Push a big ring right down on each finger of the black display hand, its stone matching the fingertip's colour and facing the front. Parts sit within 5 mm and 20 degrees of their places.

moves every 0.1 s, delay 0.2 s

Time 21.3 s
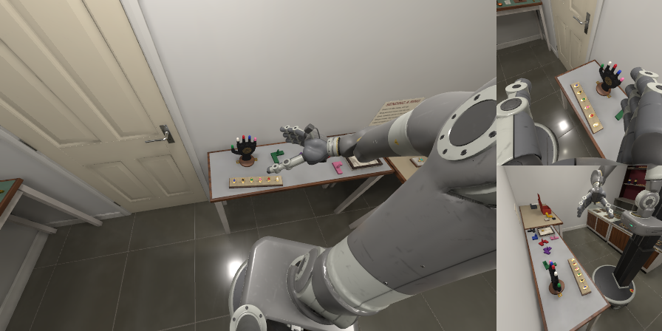C555 R531630357423553537541496591152t500408676i530590678m500590678r470590678e554524268

hold
B500500495
B500500481
R501500500 B500500463
B500500448
R502500500 B500500440
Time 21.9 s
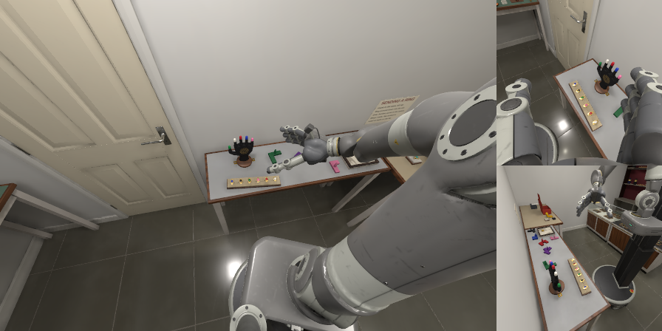C555 R531630357423553537541496591152t500408676i530590678m500590678r470590678e553524268

B500500438
B500500443
B500500453
B500500468
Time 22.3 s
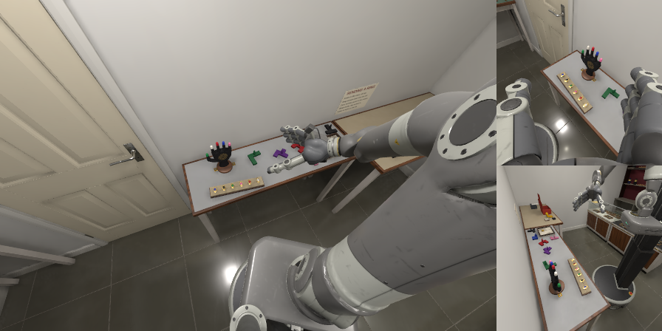C555 R532630357423553537541496591152t500408676i530590678m500590678r470590678e554524268

B500500486
R498500500
hold
hold
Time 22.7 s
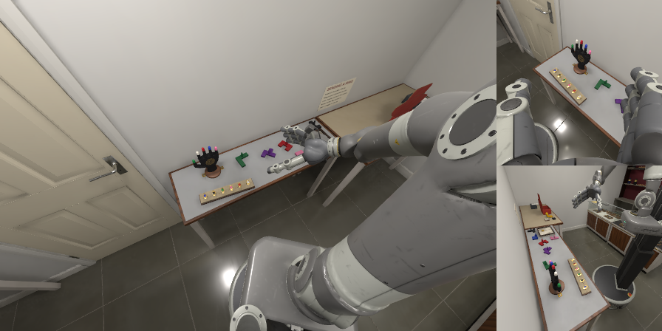C555 R531630357423553537541496591152t500408676i530590678m500590678r470590678e554524268

hold
hold
Ri500505498r500505498
Ri500516492r500516492
Ri500522488r500522488
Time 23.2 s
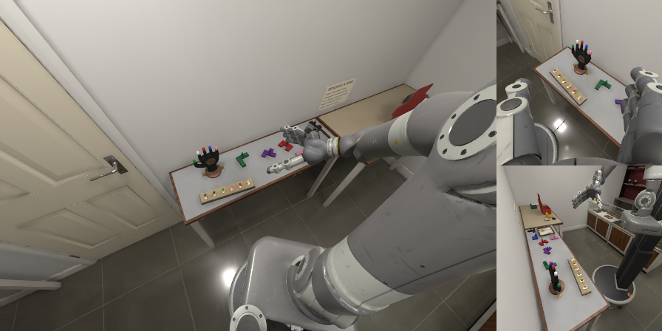C555 R531630357423553537541496591152t500408676i530593677m500590678r470593677e554524268

Ri500522486r500522486
Ri500516489r500516489
Ri500512491r500512491
Ri500508494r500508494
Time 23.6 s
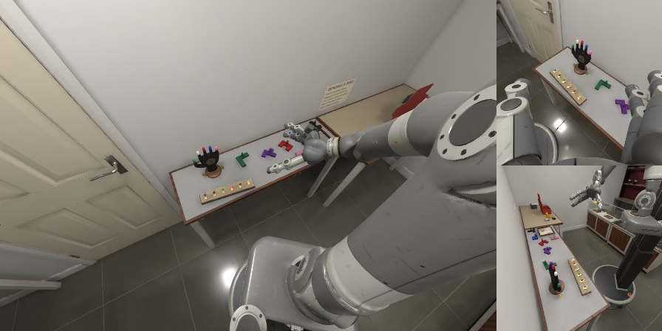C555 R531630357423553537541496591152t500407676i530616664m500590678r470616664e554524268

Ri500505496r500505496
R500501500t500503500m500497500
R498506501t500512500m500489500
R495514503m500489500
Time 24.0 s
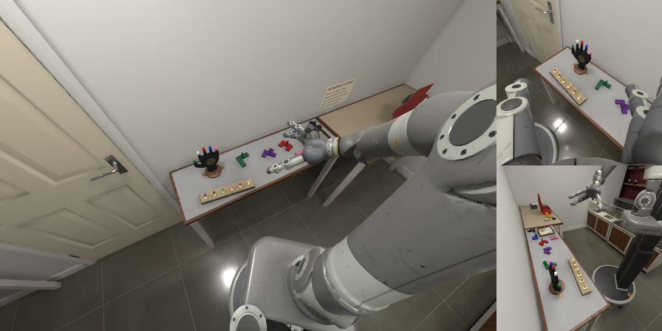C555 R531631357423553537541496591152t500410676i530624657m500588678r470624657e554524268

R491525506499502500500t500510499m500490499
R488534508497504499500t500508499m500490499
R484541510495506498500t500507500m500489500
R482545511494509497500t500507500m500488500
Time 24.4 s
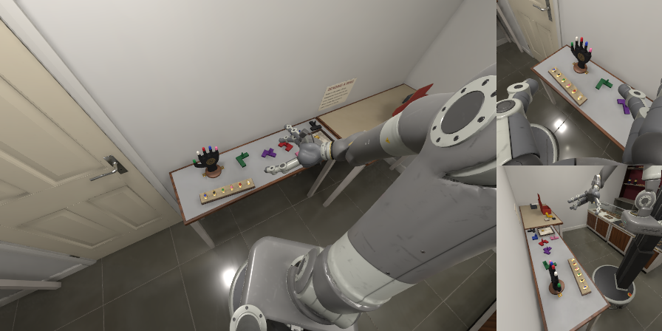C555 R528641359424554537543498590129t500422676i530624657m500574678r470624657e557526276

R480546511491512495500t500507500m500488500
R481544511489514494500t500507500m500488500
R482540511489515493500t500508500m500488500
R483536511489514493500t500508499m500488500
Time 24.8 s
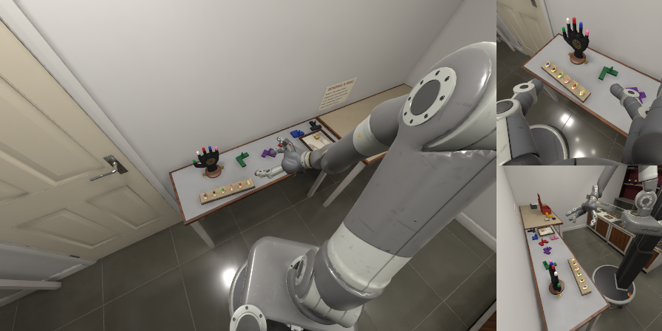C555 R520661364434563541557506582107t500430676i530624657m500560678r470624657e558531289

R484533510488514493500t500509500m500488496
R485531509488514492500t500509500m500488491
R485529509489513491500t500510500m500487483
R485528510489512490500t500510500m500488487
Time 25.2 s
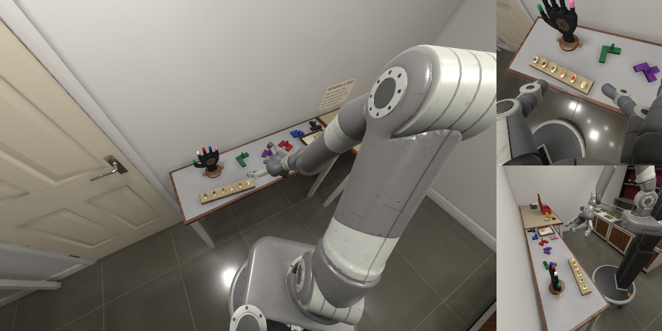C555 R513677369449576540573513567081t500439676i530624657m500543674r470624657e553535298

R486528510489511490500t500510500m500489492
R487528509489511490500t500511493m500490497e494515523
R489526508491509491500t500512488m500489499e515520527
R492522508494508492500t500511485m500495500e526523527
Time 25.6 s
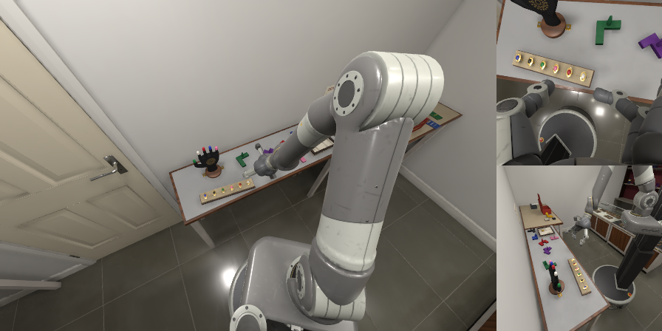C555 R507691373469590532586512549050t500453673i530624657m500527660r470624657e548541308

R493519508494507493500t500512487m500495500e519524525
R492522507494506494500t500510492m500496500e503523524
R491530505494505494500t500507497e487524525
R492532505496504495500t500506500e479523523
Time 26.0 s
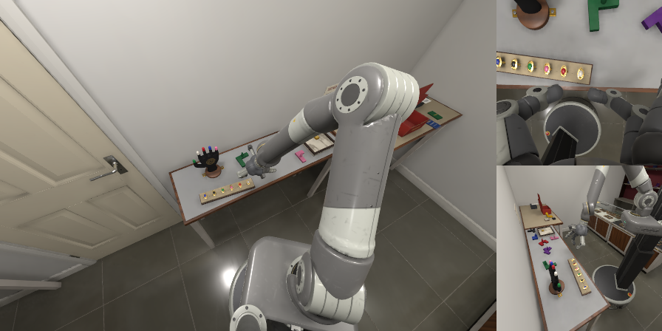C555 R503700376480594527591508540031t500467658i530624657m500521660r470624657e554551320

R496525503t500505501e481516516
R499515501t500507501
R500506500
Rt500505500
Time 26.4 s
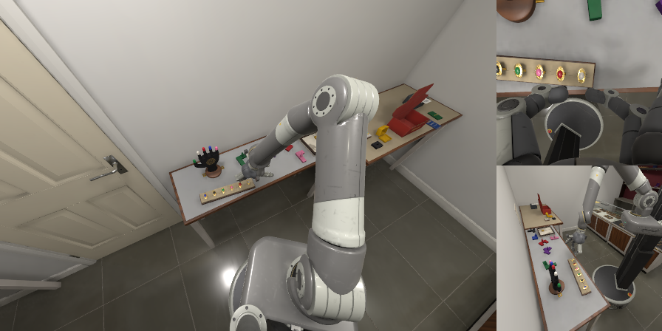C555 R501712377485596523593505536022t500474658i530624657m500519660r470624657e548559328

R501500501t500501499i500499501m500497499r500499501
R501500500t500501500i500500499m500501500r500500499
R500502500t500501500m500501500
R499508502i500501499r500501499
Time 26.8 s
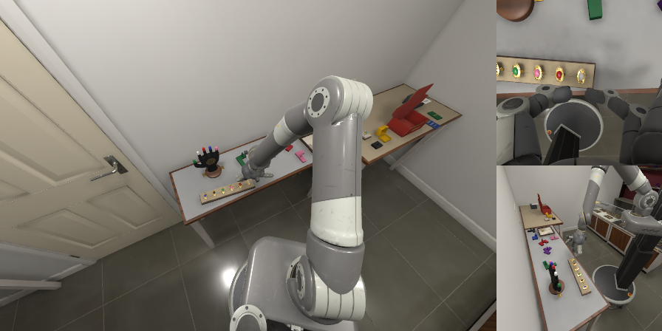C555 R502712377485596524593505536018t500477658i530624658m500518660r470624658e547559328

R499517505
R499526507
R499531506500501500500e487523515
R498527506e500525515
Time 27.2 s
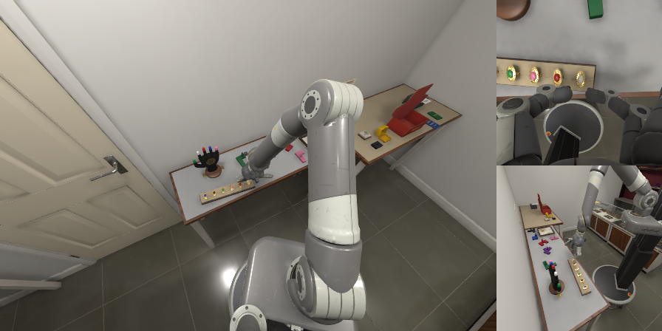C555 R501721379485596524593505536019t500478658i530625657m500520660r470625657e542564332

R499521505
R500514503
R500508501501500500500
R500503500
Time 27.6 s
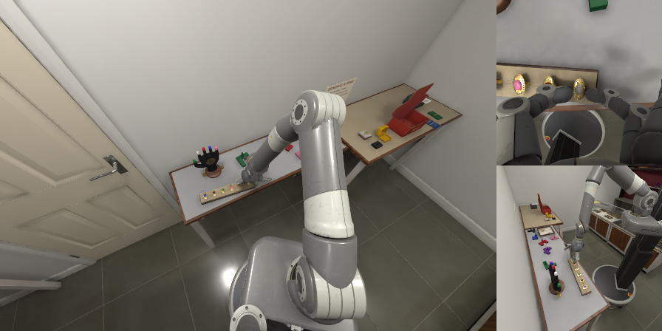C555 R501729381485596524593505536019t500478658i530625657m500520660r470625657e542573337

hold
hold
R500500500
Rt500503500m500498500
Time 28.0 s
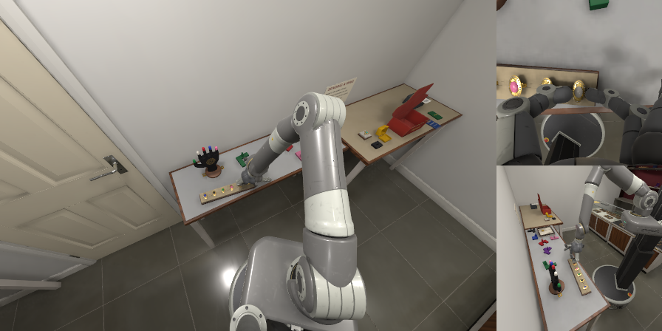C555 R501730381486596524593505536019t500478658i530625657m500520660r470625657e544574338

Rt500505500m500495500
Rt500505500
Rt500504500m500495500
Rt500501499m500497499
Rt500505496i500495505m500491495r500495505
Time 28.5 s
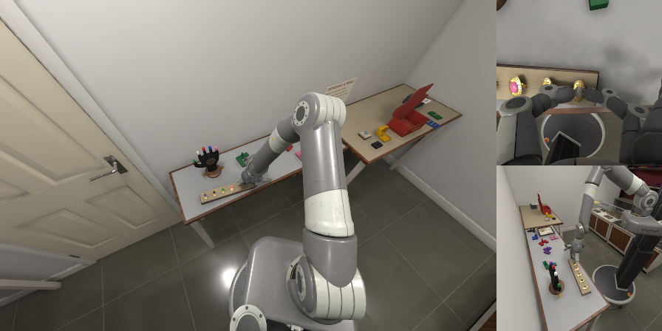C555 R501730381486596524593505536012t500481659i530625657m500516661r470625657e544574338

Rt500509493i500493506m500484490r500493506
Rt500511492i500493506m500482489r500493506
Rt500513493i500490508m500481490r500490508
Ri500494505r500494505
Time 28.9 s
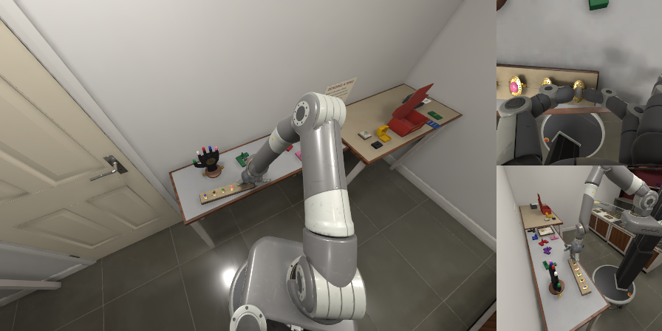C555 R501730381486596524593505536012t500481658i530617664m500516660r470617664e544574338

Ri500495503r500495503
Rt500513492i500497502r500497502
Ri500496502r500496502
R500496500i500495503r500495503
R500490500
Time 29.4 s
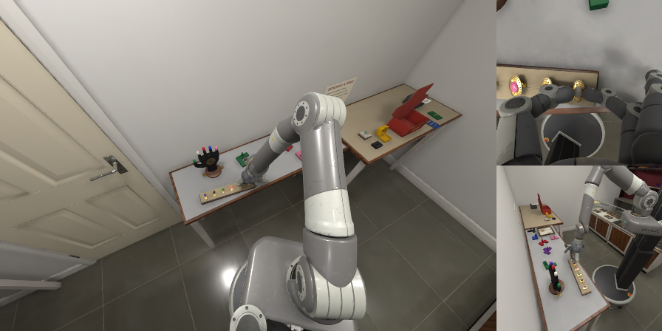C555 R501730381486596524593505536012t500481659i530608670m500516660r470608670e544574338

R499482500i500495503r500495503
R497476500501500500500e497480488
R495472500503500501500e512481489
R493469500506500503500e524483489
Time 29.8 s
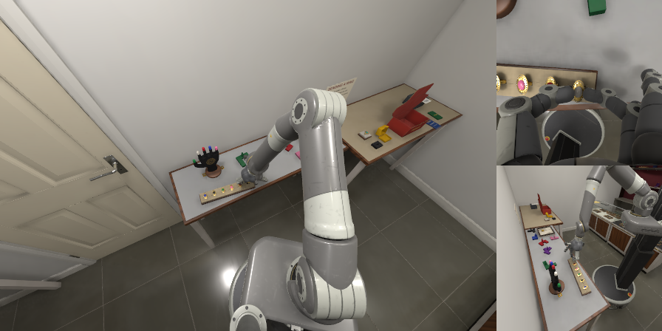C555 R500721381485596526593505536012t500481659i530602674m500516660r470602674e542568334

R491468501509499503500e530487490
R488471501511499504500
R486473501513499506500
R484474502516499507500
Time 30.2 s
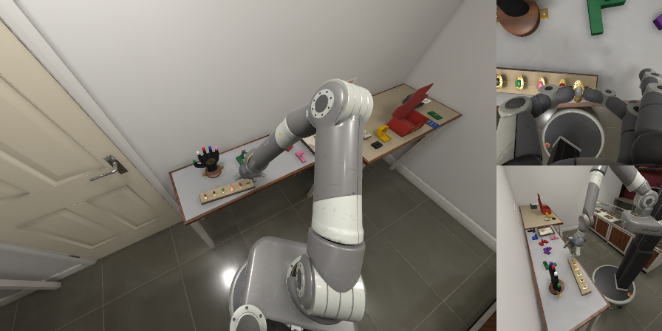C555 R495708381480590539593504537012t500481659i530602674m500516660r470602674e554562330

R482473503517499507500
R479473503518499508500
R477474503518499508500
R477475503518499508500
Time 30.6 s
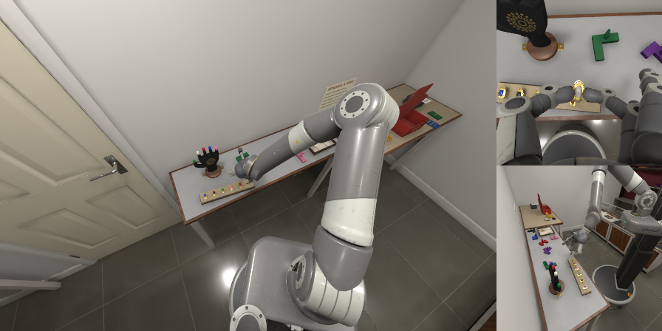C555 R488697383472577557592504539012t500481659i530601674m500516660r470601674e568567330

R477477504518499508500
R475478504518499508500e506531515
R475478504518499507500e501533516
R475479505518499507500e496533516
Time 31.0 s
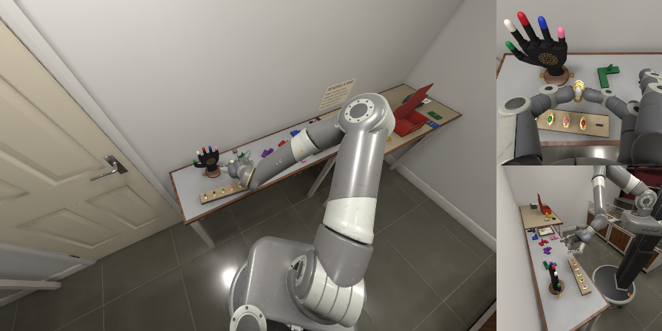C555 R477686385464556574591503542012t500481659i530601674m500516660r470601674e572577334

R474481505518499507500
R473482505518499507500
R472483506519499508500
R470483508518499508500
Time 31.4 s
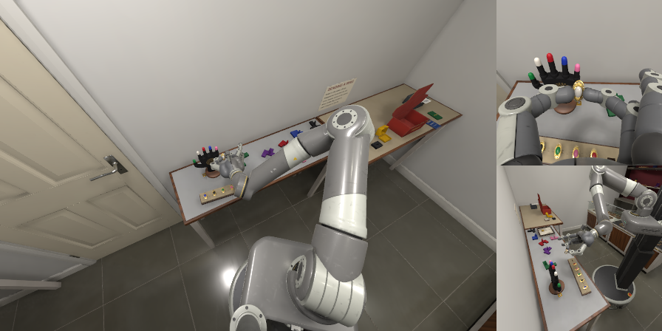C555 R466675388458531585590501544012t500481659i530601674m500516660r470601674e569590341

R467483510518499507500
R465484512515499505500
R466488513509500503500
R473493513505500502500
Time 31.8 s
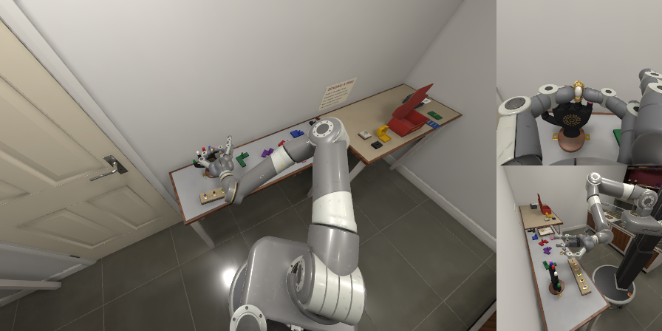C555 R452667392455504589589499545012t500481659i530601674m500516660r470601674e560604346

R482499511
R492502507
R498501503
hold
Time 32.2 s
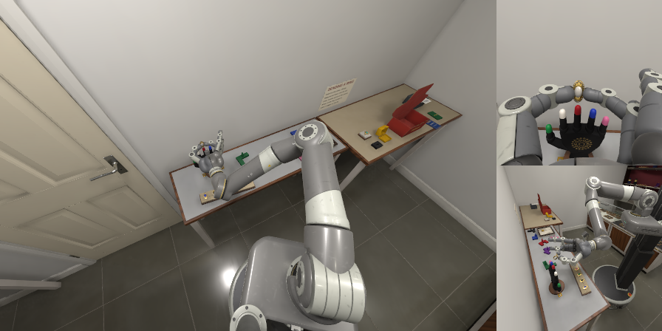C555 R443665397455499589589498545012t500481659i530601674m500516660r470601674e553607347

hold
Ri500507496m500482490r500507496
Ri500511493r500511493
Ri500511493r500511493
Ri500509493r500509493
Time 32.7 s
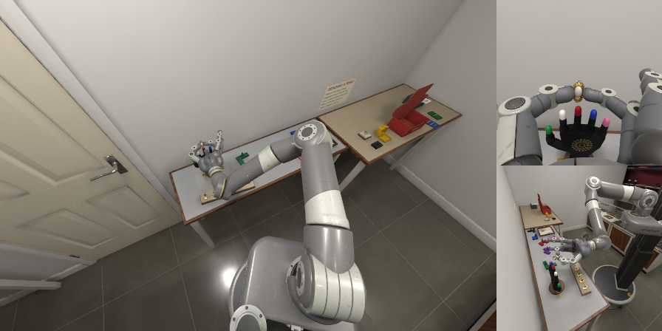C555 R443665397455499589589498545012t500481659i530607671m500516660r470607671e553607348

Ri500508494r500508494
Ri500508494r500508494
Ri500509492r500509492
hold
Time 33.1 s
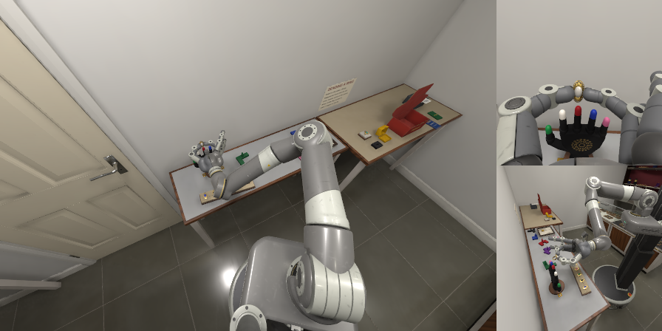C555 R443665397455499589589498545012t500481659i530617663m500516660r470617663e553607348

hold
R494505499
R487511499500500499500
R482519499500500498500e478514502
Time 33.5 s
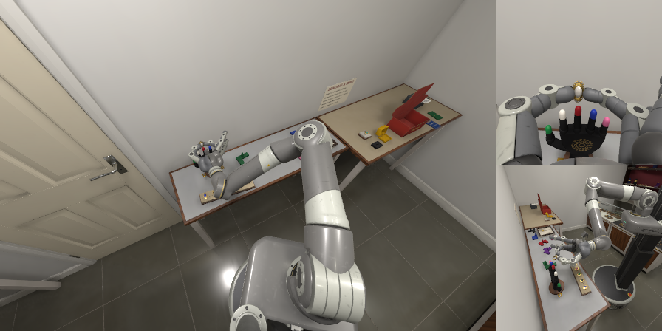C555 R443665397455499589589498545012t500481659i530624657m500516660r470624657e552608348

R480526498501500498500
R486527499
R494525500500499499500
R499519500
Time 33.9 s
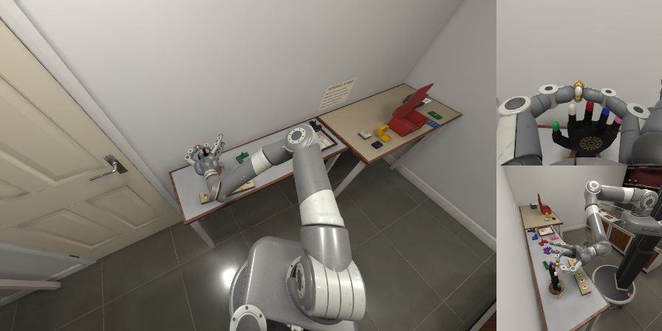C555 R435674397455500589589496545012t500481659i530624657m500516660r470624657e543615349

R501514500
R501513500
R501515499
R500516500
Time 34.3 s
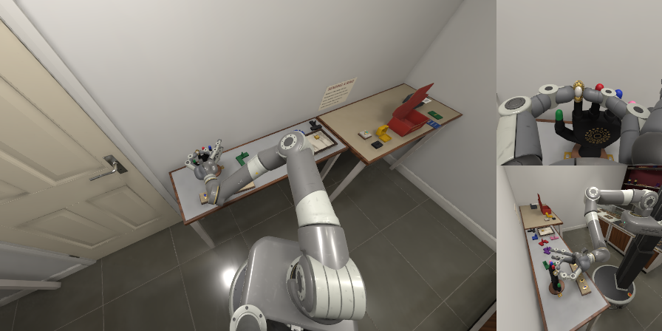C555 R434682397454499589589495546012t500481659i530624657m500516660r470624657e541620349

R500515500
R500510500
R500505501
hold
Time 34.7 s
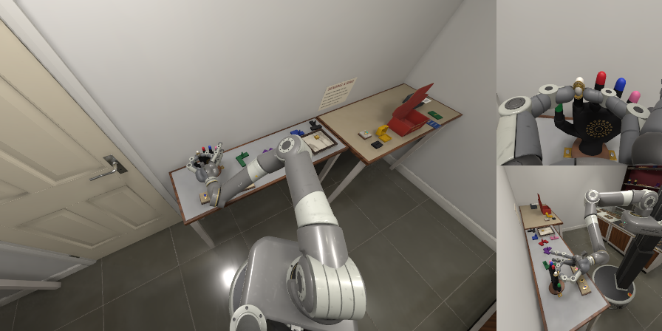C555 R435687397454500589589495546012t500481659i530624657m500516660r470624657e540624349

hold
R500498501t500510494i500501500m500486493r500501500
R500495501t500503498m500495498
R500495501t500499500i500499500m500501500r500499500
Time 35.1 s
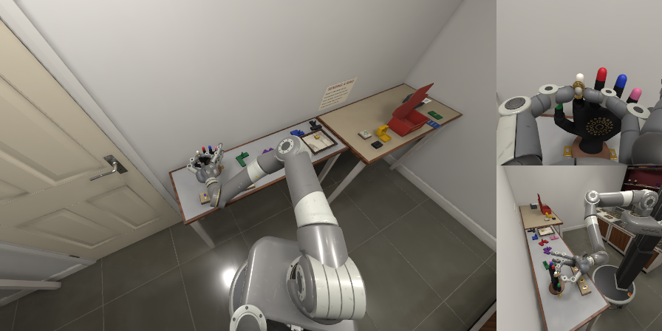C555 R435688397454500589589495546012t500481659i530625656m500516660r470625656e541624349

R500495500t500498500i500499500m500502500r500499500
R500490499t500497500i500499500m500503500r500499500
R500486499t500498500i500501500m500502500r500501500e499489500
R499487500
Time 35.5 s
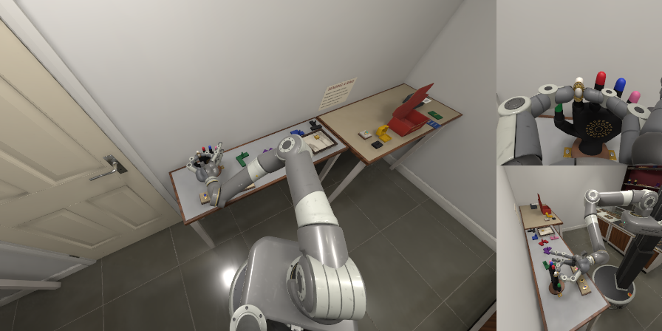C555 R435685396454500589589495546015t500479659i530624657m500517660r470624657e542622349

R498491501t500501499
R499495501
hold
hold
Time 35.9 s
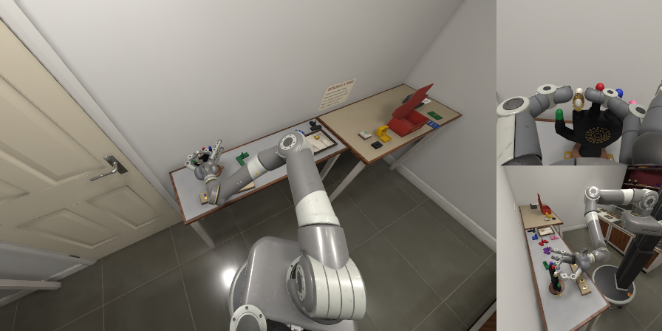C555 R434681397454500589589495546016t500479658i530625657m500518660r470625657e541619349

hold
R500500502t500504500m500496500
R499501503t500505500m500495500
R499502502m500495500
R500503501t500500499m500498499
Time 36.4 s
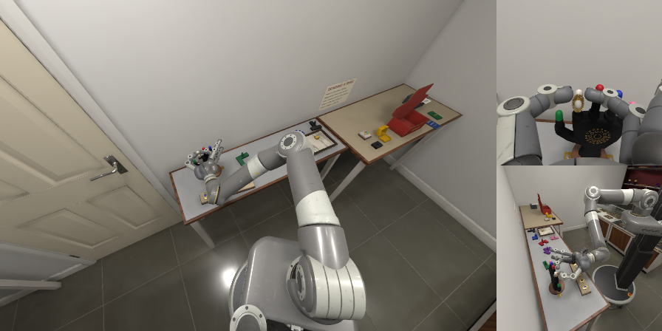C555 R434681397454500589589495546012t500481658i530625657m500516660r470625657e541619349

R500505501t500504498i500497502m500492496r500497502
R500507501t500500499i500499500m500498499r500499500
R500509501t500503499i500498502m500495498r500498502
R501512501t500501499i500494505m500497499r500494505
